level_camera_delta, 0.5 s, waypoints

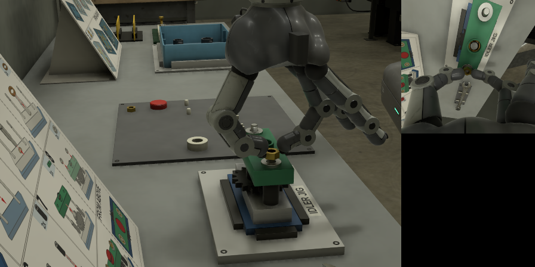R 81 260 629, 0 100 0, 95 0 32, 13, tips 0 -19 158, 30 124 157, 0 16 160, -30 125 157. Camera 1231, -1 35 94, 100 2 0

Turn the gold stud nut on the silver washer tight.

R501500499500558500487t500504497i500495505m500494497r500493506
